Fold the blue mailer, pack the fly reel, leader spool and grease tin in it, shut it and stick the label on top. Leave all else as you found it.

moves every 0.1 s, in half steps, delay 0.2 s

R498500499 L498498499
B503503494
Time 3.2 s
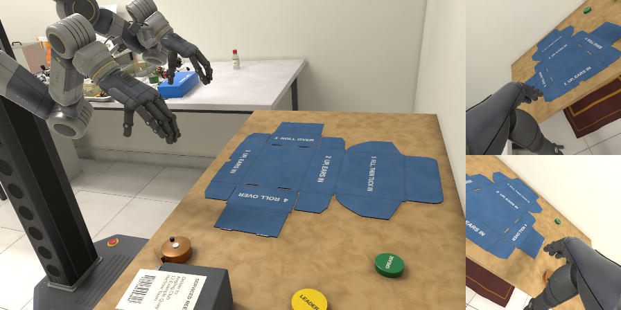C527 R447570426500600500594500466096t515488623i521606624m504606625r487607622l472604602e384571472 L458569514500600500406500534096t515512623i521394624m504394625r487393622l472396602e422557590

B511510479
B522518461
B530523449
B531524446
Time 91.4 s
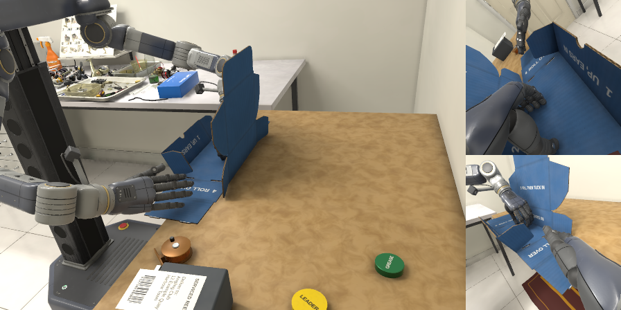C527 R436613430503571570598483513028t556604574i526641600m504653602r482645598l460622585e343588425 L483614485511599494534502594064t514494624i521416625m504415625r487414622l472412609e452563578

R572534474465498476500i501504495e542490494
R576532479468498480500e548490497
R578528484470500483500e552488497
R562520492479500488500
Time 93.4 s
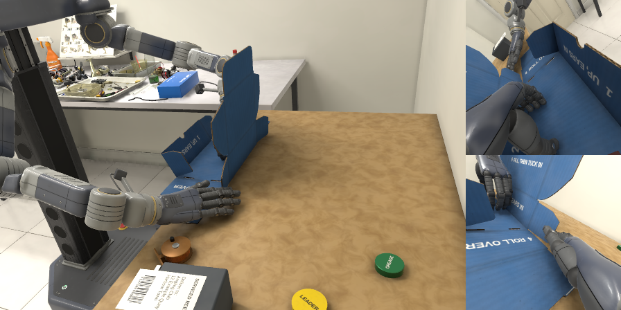C527 R465625423524588540590464523028t556604574i523641601m504653602r482645598l460622585e361585424 L483615484511599494534502594064t514494624i521416625m504415625r487414622l472412609e452563578

R447496532510482510500i508503496e476500493
R450484531519488520500i506503495
R451470539530494528500i506503495
R455456555542502540500i504503494
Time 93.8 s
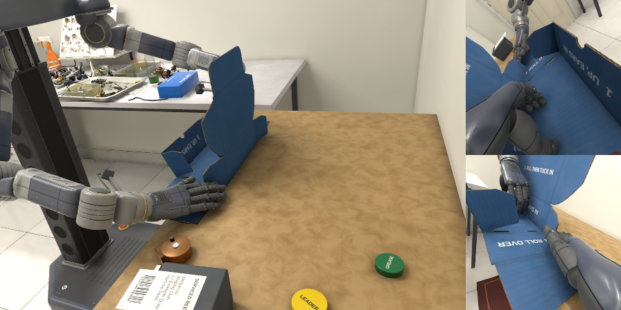C527 R455625429518587546588465532028t556604574i524641600m505653602r482645598l460622585e354588425 L483615485511599494534502594064t514494624i521416625m504415625r487414622l472412609e452563578

R467444571550508549500i503503494
R487438580551514552500i503502494e496500500
R507440582544518548500i502502494
R523456573529516535500
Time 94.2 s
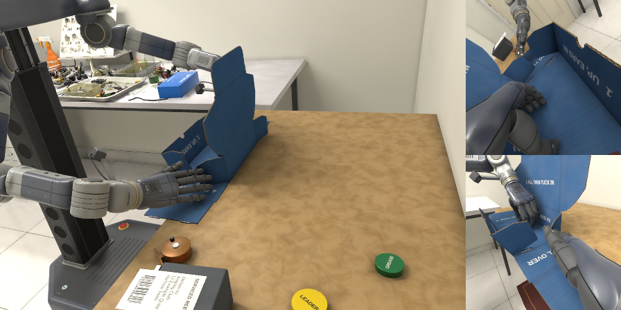C527 R445617438499575566595479525029t556604574i528642598m505653602r482645598l460622585e351588425 L483615485511599494534502594064t514494624i521416625m504415625r487414622l472412609e452563578

R536476562514514520500i501504493
R545492546507510508500i498502499
R550502533501506503500i497498505m501500501
R544506520500506500500
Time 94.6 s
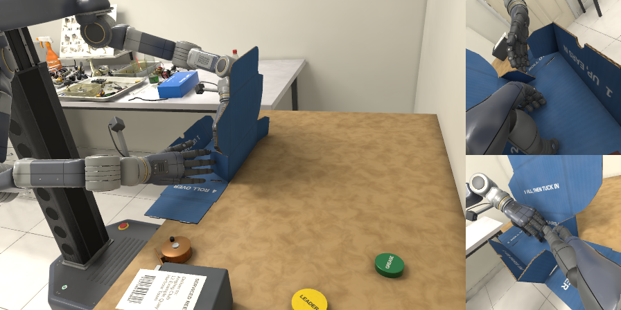C527 R448604457490552585599505509030t556604574i530645591m504653601r482645598l460622585e353589426 L483615485511599494534502594064t514494624i521416625m504415625r487414622l472412609e452563578

R529506510i499498504
R493502496500498500500i499499502m501498501e492498493
R458496481500494500500m500498502e470500492
R440494459501492498500i500499501m500499500e460502493
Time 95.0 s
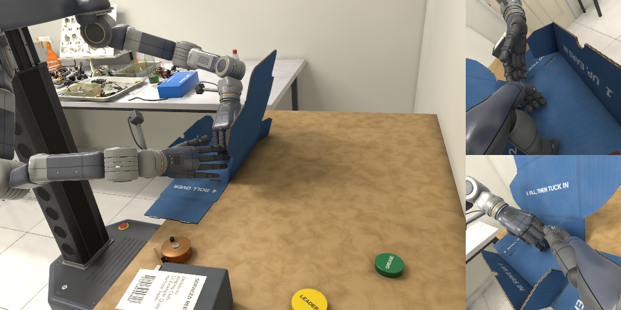C527 R456605462493551586600506505030t556604574i527644596m504653603r482645598l460622585e358588427 L483615485511599494534502594064t514494624i521416625m504415625r487414622l472412609e452563578

R444498448502490497500m500502498
R468502463m500502498
R489502487
hold
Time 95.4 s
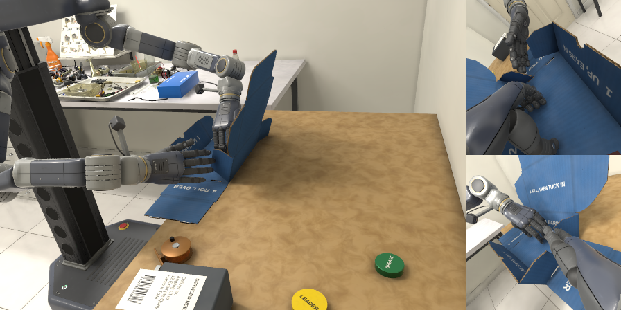C527 R446604454489550586599504510028t556604574i527643597m505652603r482645598l460622585e351588425 L483615485511599494534502594064t514494624i521416625m504415625r487414622l472412609e452563578

hold
R490492469484488491500
R476484433468476480500
R471482421460472473500
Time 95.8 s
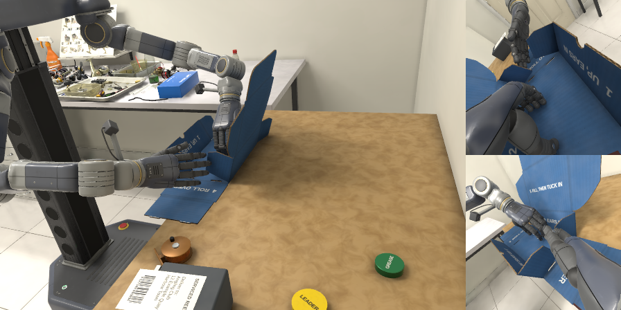C527 R444604453488550586599504511029t556604574i527643597m505654602r482645598l460622585e351588425 L483615485511599494534502594064t514494624i521416625m504415625r487414622l472412609e452563578

R468488431457468474500e496460463
R465494441451462477500e494456462
R461500451445458483500e492458466
R454506460444456485500e483468474
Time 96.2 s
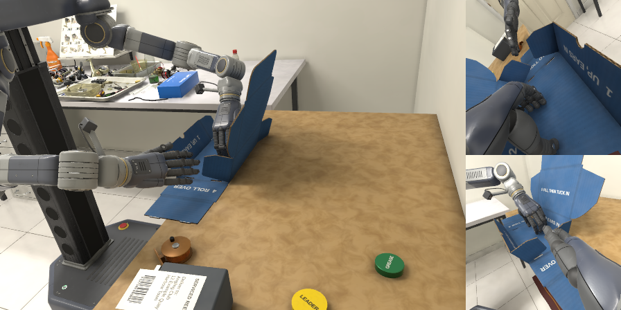C527 R437602437484574566595492532029t556604574i527643597m505654602r482645598l460622585e351581418 L483615485511599494534502594064t514494624i521416625m504415625r487414622l472412609e452563578

R445514467443456486500e469478482
R443520479442456485500e459488491
R444524489445458483500e449500501
R449532501469478478500e431528525
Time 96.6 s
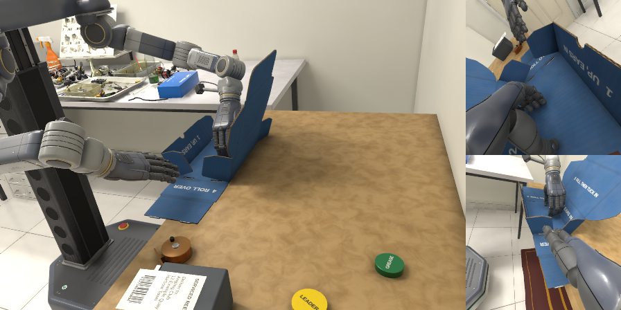C527 R427604426480595523579501562029t556604574i527643597m505654602r482645598l460622585e346574412 L483615485511599494534502594064t514494624i521416625m504415625r487414622l472412609e452564578

R454544508497502473500e416558556
R457560510522524469500e410584594
R460574510538536466500e420596629
R468582507543540465500e449588643
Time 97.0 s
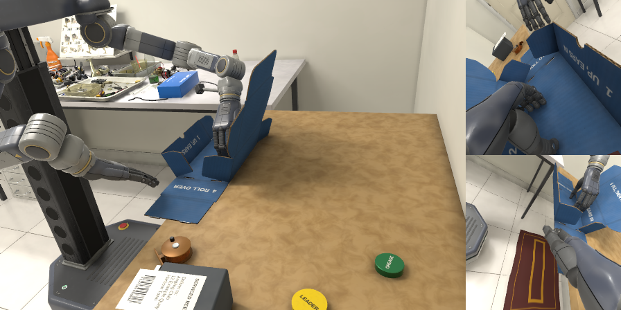C527 R416611424495600497569506572029t556604574i527643597m505654602r482645598l460622585e331580418 L483615485511599494534502594064t514494624i521416625m504415625r487414622l472412609e452563578

R479584504540536470500
R496582500524522482500
R509576496
R511546497
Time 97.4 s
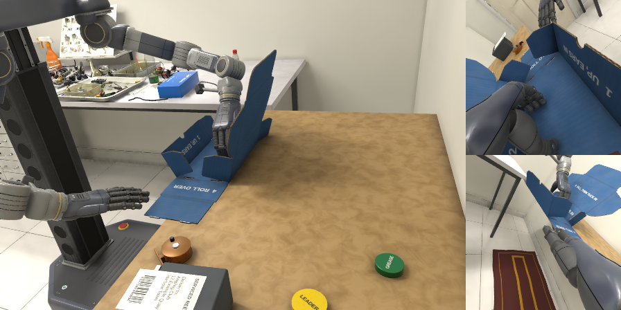C527 R409628426523594523582468547029t556604574i527643597m505654602r482645598l460622585e320598446 L483615485511599494534502594064t514494624i521416625m504415625r487414622l472412609e452563578

R505516498
hold
hold
hold
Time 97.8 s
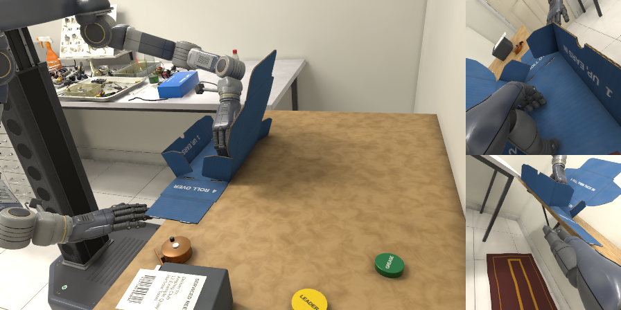C527 R411639426527593526583464544029t556604574i527643597m505654602r482645598l460622585e322600450 L483615485511599494534502594064t514494624i521416625m504415625r487414622l472412609e452563578

hold
R529500489
R554494478
R544456483e512478447
R518416492497498501500
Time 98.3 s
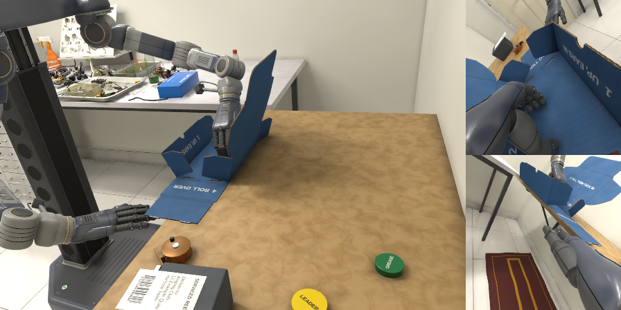C527 R414638424526593526583465544029t556604574i527643597m505654602r482645598l460622585e323600448 L483615485512599494534502594064t514494624i521416625m504415625r487414622l472412609e452563578

R510400503494492499500
R515404511491486500500m499501499
R521414516488482500500e510468446
R528420523487480499500e516464443
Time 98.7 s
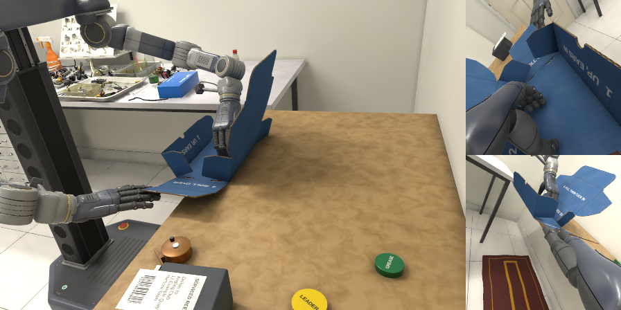C527 R419624423525594524581466547029t556604574i527643597m505653603r482645598l460622585e324595438 L483615485511599494534502594064t514494624i521416625m504415625r487414622l472412609e452563578

R533428535488480498500e526466450
R538436547489480496500
R539450557490482497500m501502497
R538464558492486498500
